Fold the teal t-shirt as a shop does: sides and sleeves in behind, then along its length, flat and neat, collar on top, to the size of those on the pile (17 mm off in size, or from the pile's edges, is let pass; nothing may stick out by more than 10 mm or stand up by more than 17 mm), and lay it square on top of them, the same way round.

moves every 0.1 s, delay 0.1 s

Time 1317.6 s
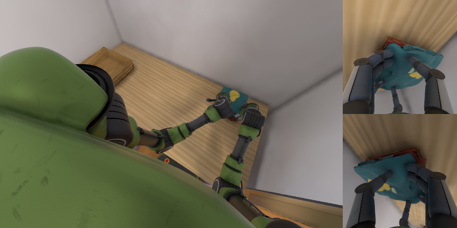C563 R611668339510591541434537434030t500476645i512523646m488523647e561655231 L583668353528591530518464592029t500524645i512477646m488477647e489652287

hold
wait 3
R499499500 L499499500i500499501
R499497500500500499500 L499498500
R499495500501500499500i500500501 L500496500501500500500
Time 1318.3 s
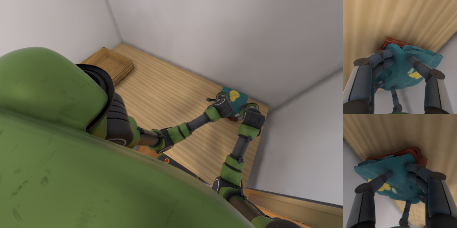C563 R611668339510591541434537434030t500476645i512523646m488523647e561655231 L583668353528591530518465592030t500524645i512477647m488477647e489652288

R499494500 L500495500
R499493500502500499500 L500493500502499499500
R499492499i500499500 L499493500i500501500
R499493499 L499494500i500501499
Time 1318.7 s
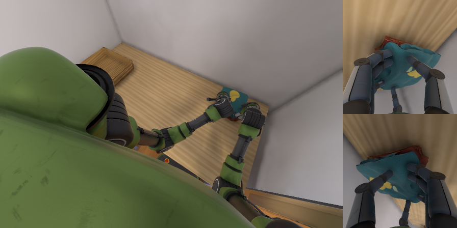C563 R611666339511590542435538435030t500476645i512523647m488523647e561655231 L583666353528591531517463591030t500524645i512476647m488477647e490652287

R499494499501500499500 L499495500501500500500
R500496500 L500496500
R500496500 L500496499
R500494500 L500493499
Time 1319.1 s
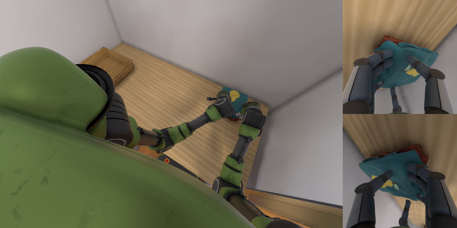C563 R611664339511590543435539435030t500476645i512523647m488523647e561655231 L583665354528590532517462591030t500524645i512477646m488477647e490652287

R499490500499500501500 L500489500
R500485501498500501500 L500484501499500500500
R501481503497500501500 L501481503498500501500
R504481507496500502500 L502481507497500502500
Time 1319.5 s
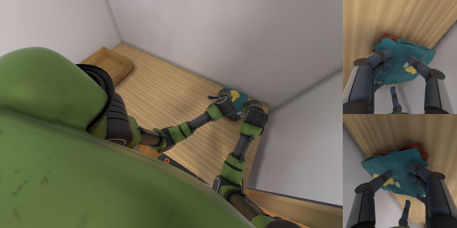C563 R612661339511590542435538435029t500476645i512523647m488523647e562655233 L583661354528591532517463591030t500524645i512477646m488477647e491652288

R506484511494500504500 L505484512495500502500
R510488515493500505500 L507487517493501503500
R512490517492500505500 L509490520492501503500
R512491518492500505500 L509491522491501504500
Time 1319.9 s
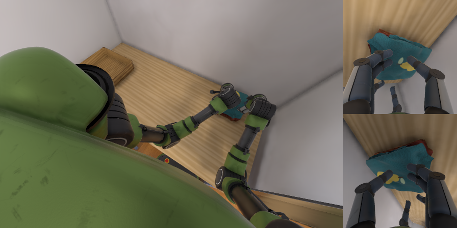C563 R614656343506593536433530432029t500476645i512523647m488523647e566652242 L585656358526593526518469593030t500524645i512477646m488477647e497649292

R512491519492501504500 L509492522491500504500
R512491519493501504500 L509491522491500504500
R513491519493501505500 L509491521492500503500
R513491519492500505500 L509491522492501503500
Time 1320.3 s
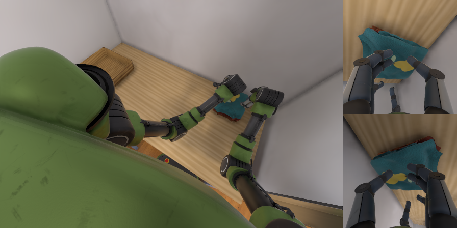C563 R619654350501596526431520430029t500476645i512523647m488523647e572646253 L588654366521597515520481596030t500524645i512477646m488477647e505642300

R513491519492500505500 L509492522492501503500
R512492519492500505500 L509492522492501503500
R512492518493500505500 L509492521492500503500
R512492518493500505500 L509491521492500503500
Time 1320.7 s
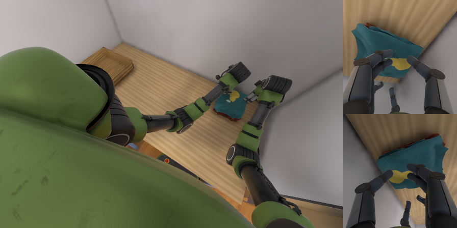C563 R623651356495598517430508429029t500476645i512523647m488523647e578639264 L592651373517598505521491597030t500524645i512477646m488477647e512635308

R512491517493500504500 L509492520492500503500
R510493515494500503500 L507493518493501503500
R508494512495501503500 L505494514494501502500
R505496508 L503496509
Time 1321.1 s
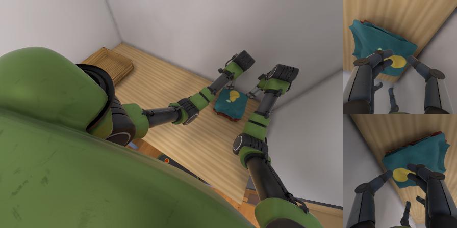C563 R627649362490599509430499429029t500476645i512523647m488523647e584629273 L595649380513599496522501598030t500524645i512477646m488477647e518626316

R502496504 L501497505498500501500
R500498501499500500500 L500498501
hold
hold
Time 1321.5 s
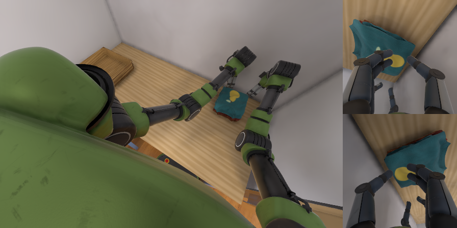C563 R628648364488599506429496429029t500476645i512523647m488523647e586626276 L596648382511599493522504597030t500524645i512477646m488477647e520622319

hold
R499499499t500496500i500504499m500504500 L498499499t500505500i500496500m500496500
R498499497t500487500i500512499m500512500 L497498498t500513500i500487500m500487500
R497497494t500480500i500520500m500520500 L494497497501500499500t500521500i500480500m500480500
R496496491501500500500t500475500i500525500m500525500 L490496495t500525500i500475500m500475500
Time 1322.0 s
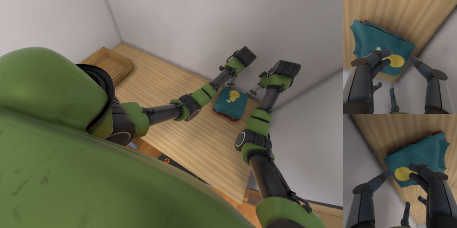C563 R628648363488599506430496429044t500469646i512530647m488530647e586626276 L595648381512599493522504597045t500532646i512470647m488470647e520622319

R494493487t500473500i500527500m500527500 L484494492t500527500i500473500m500473500
R491493482t500476500i500523500m500528500 L479492489501500499500t500525500i500474500m500477500
R489491478500500499500t500477500i500521500m500524499 L474490487t500520500i500480500m500480500
R488490475m500515499 L471489485502500499500i500489500m500488500
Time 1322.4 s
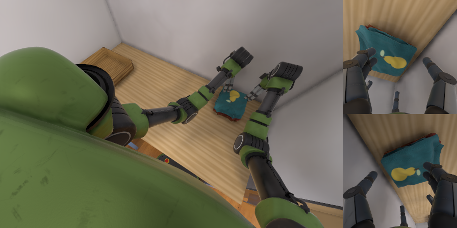C563 R626646359488599507430497429107t500437646i512560647m488563648e584628274 L590646379513599494522503597108t500564646i512438647m488439648e517626317

R488489474501500499500t500491499i500510499 L469488485t500508499i500491499m500490499
R488489474i500505499m500502500 L468489485502500499500
R488489474 L468489485
R488489474500499499500 L468489484501500499500t500501500
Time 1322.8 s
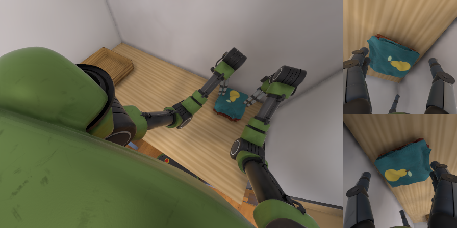C563 R622643350490599508429499429126t500425645i512573647m488574647e582634269 L580642374515599497522500597126t500574645i512426646m488427647e511633314

R488488474i500501500 L469488484501500500500
R488489473500500499500 L469488484502500500500
R488489473 L469488484502500500500
R488489473500500499500 L468488485502500499500
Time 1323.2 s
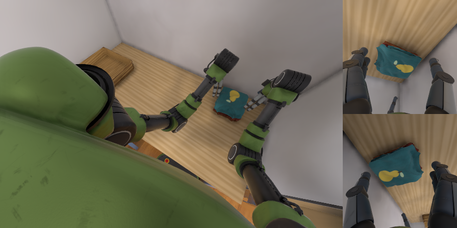C563 R618639341491599509430500429126t500425645i512574646m488574647e580638265 L569638369515599499522497597126t500575645i512426646m488426647e506638310

R488489473 L469488485
R488489474 L469489485501500499500
R488489474501500499500 L469489484501500499500
R488489474 L468489484502500499500
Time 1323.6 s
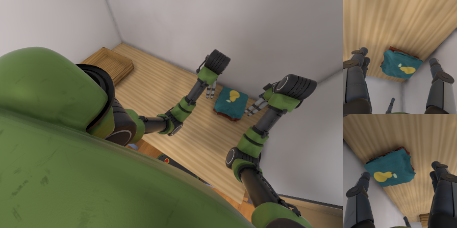C563 R614635332492599509430501429126t500425645i512574646m488574647e578641261 L558635364517599501522495597126t500575645i512426646m488426647e500642308

R488488473 L468488484
R488489473 L469488484501500500500
R488489473500500500500 L469488485501500500500
R488489474500500499500 L469489485502500499500
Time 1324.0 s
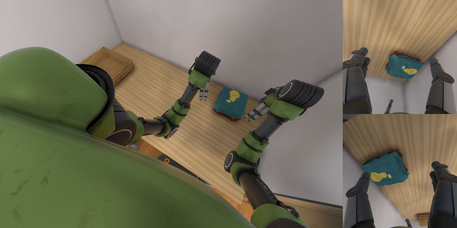C563 R611631323493599511430503429126t500425645i512574646m488574647e577643257 L548631359518598503522493597126t500575645i512426646m488426647e496646305

R488490476 L471490486
R489491479 L474491487
R492493482500500500500 L480492489501500500500
R494494487 L485494492
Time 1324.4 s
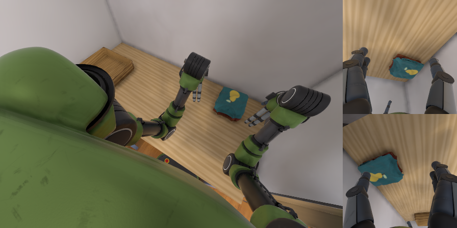C563 R607628315494599511430504429126t500425645i512574646m488574647e575645255 L538627354519598505522491597126t500575645i512426646m488426647e492648304

R496496491 L490496495
R498497495 L494497497
hold
R499499498
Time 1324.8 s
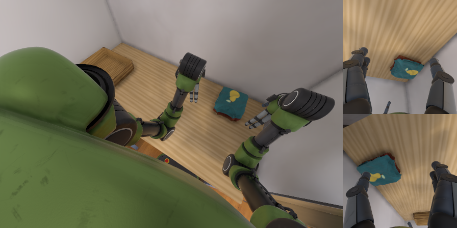C563 R606627313494599511430504429126t500425645i512574646m488574647e575646254 L535626353519598506522490597126t500575645i512426646m488426647e490648303

hold
hold
hold
hold
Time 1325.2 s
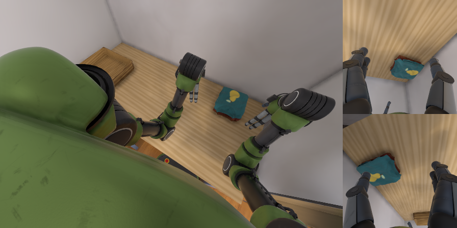C563 R606627312494599511430503429126t500425645i512574646m488574647e575646254 L535626353519598506522490597126t500575645i512426646m488426647e490648303

hold
hold
hold
hold
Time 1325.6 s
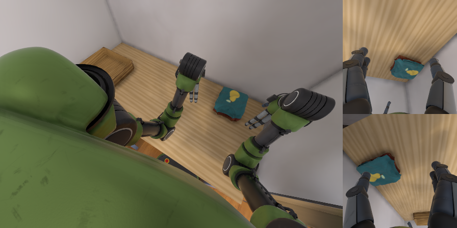C563 R605627312494599511430503429126t500425645i512574646m488574647e575646254 L535626353519598506522490597126t500575645i512426646m488426647e490648303

done
